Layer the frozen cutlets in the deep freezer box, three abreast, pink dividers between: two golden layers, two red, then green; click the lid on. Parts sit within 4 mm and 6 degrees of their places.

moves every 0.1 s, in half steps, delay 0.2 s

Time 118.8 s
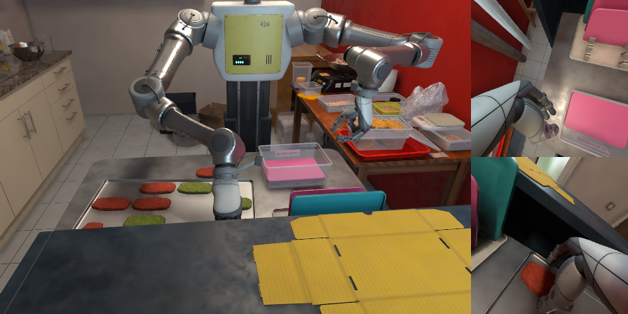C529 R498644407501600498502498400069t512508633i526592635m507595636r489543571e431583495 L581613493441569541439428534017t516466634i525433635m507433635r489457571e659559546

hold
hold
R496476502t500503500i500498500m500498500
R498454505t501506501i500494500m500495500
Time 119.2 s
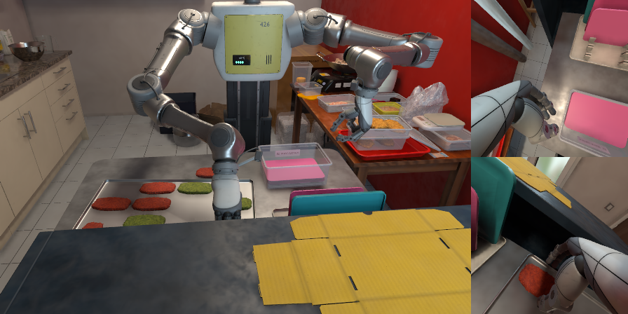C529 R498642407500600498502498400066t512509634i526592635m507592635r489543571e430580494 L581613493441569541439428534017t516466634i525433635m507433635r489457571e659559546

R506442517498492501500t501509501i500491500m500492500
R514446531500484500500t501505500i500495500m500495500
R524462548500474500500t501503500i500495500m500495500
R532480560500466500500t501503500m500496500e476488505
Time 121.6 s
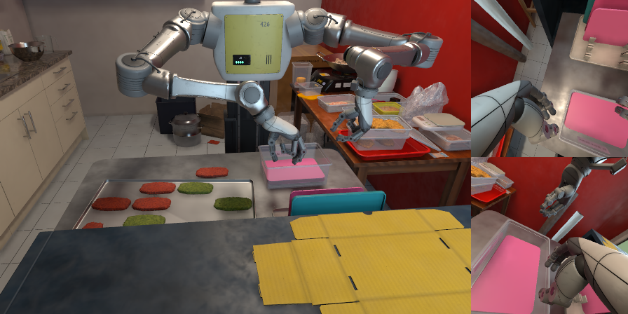C529 R538626476502600499599498483043t514521634i526581635m507581635r489543571e424564491 L581613493441569541439428534017t516466634i525433635m507433635r489457571e659559546

R530518555500470500500
R521544541500478500500
R510558522502488499500
R500558509
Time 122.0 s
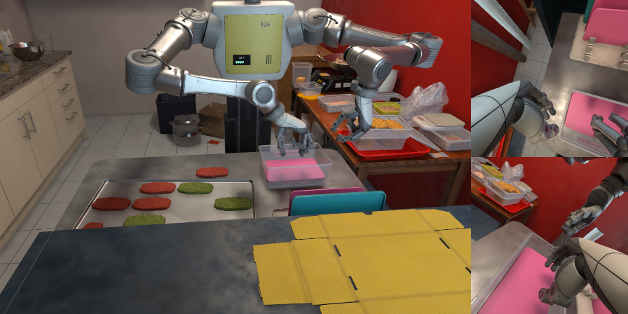C529 R545629488502600499600498507043t514521634i526581635m507581635r489543571e432561488 L581613493441569541439428534017t516466634i525433635m507433635r489457571e659559546

R496546502
R496532502
R497522503
R499516503
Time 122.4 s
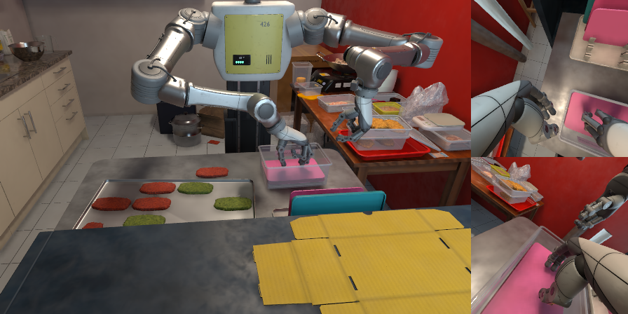C529 R546640490502600500599498511043t514521634i526581635m507581635r489543571e435569489 L581613493441569541439428534017t516466634i525433635m507433635r489457571e659559546

R500508504
R501508506
R501508506
R500506509
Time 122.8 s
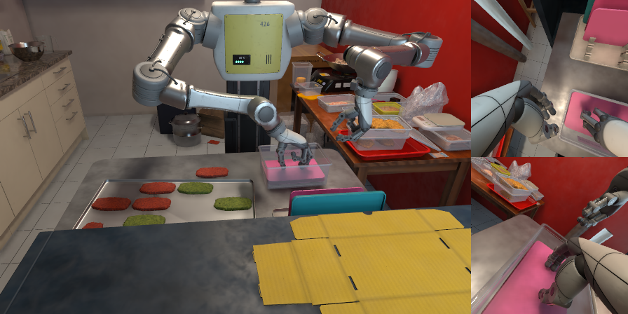C529 R546641490502600500599498511044t514520634i526581635m507581635r489543571e435571489 L581613493441569541439428534017t516466634i525433635m507433635r489457571e659559546

R497496508
R497482508t500503500
R497458503
R497442503
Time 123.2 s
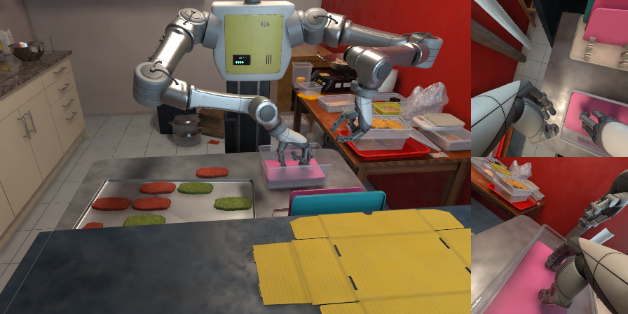C529 R547641491501600500599499511044t514520634i526581635m507581635r489543571e436571489 L581613493441569541439428534017t516466634i525433635m507433635r489457571e659559546

R496434502t500499500
R496434502t500499500
R490448498499500503500
R486466498
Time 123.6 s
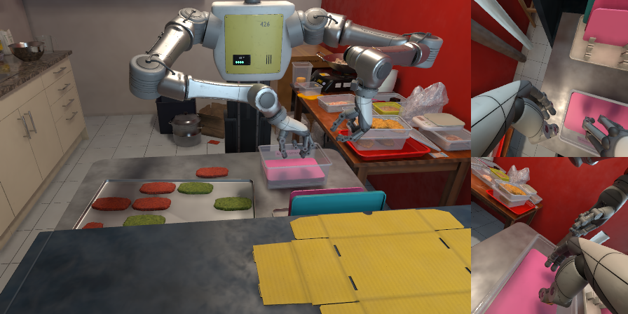C529 R547629491502600500599498511043t514521634i526581635m507581635r489543571e434565488 L581613493441569541439428534017t516466634i525433635m507433635r489457571e659559546

R486482498499500503500
R489490501e498476496
R495496503501500502500e503484497
Re504494498
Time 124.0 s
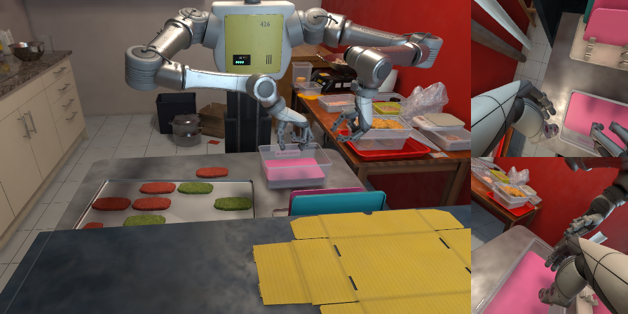C529 R545623490501600500599499510044t514521634i526581635m507581635r489543571e433558487 L581613493441569541439428534017t516466634i525433635m507433635r489457571e659559546

hold
R496498502
R496498500t500498500i500502500m500502500
R490500487500508500500t499495500i500506500m500505500
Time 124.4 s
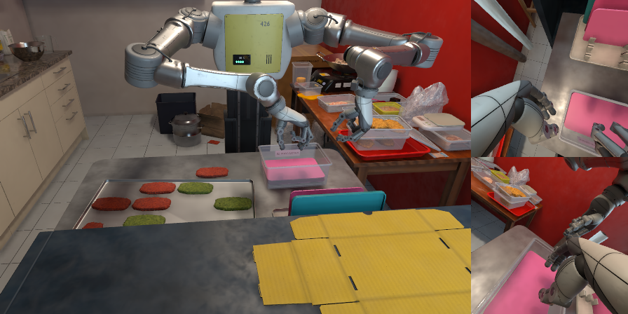C529 R544623490500600500599500510044t514521634i526581635m507581635r489543571e433556487 L581613493441569541439428534017t516466634i525433635m507433635r489457571e659559546

R481502473500516500500t499492500i500509500m500508500
R472506458499526498500t499491500i500508500m500509500
R466506445497532499500i500505500m500506500
R462506436498538501500
